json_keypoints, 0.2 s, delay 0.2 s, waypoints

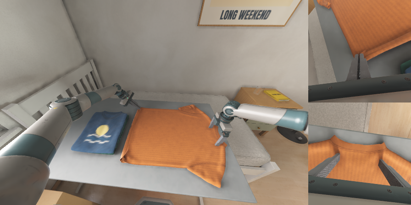R 580 -373 15, 0 0 -100, -100 1 0, 128. L 791 206 31, 14 -57 -81, -88 31 -37, 3. Base. Camera 140 8 659, 76 7 -65, 9 -100 0
{"right": {"points": [580.3, -373.0, 134.7, 654.5, -373.5, 14.8, 506.5, -372.2, 14.6]}, "left": {"points": [774.2, 275.0, 128.4, 780.7, 210.0, 27.0, 801.2, 202.9, 35.6]}, "base": [0.0, 0.0, 0.000]}

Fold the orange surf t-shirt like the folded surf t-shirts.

{"right": {"points": [579.6, -373.6, 132.6, 654.0, -374.7, 12.9, 506.0, -373.2, 12.4]}, "left": {"points": [775.5, 273.8, 127.0, 778.1, 212.4, 22.7, 806.2, 202.0, 34.4]}, "base": [0.1, 0.0, 0.001]}
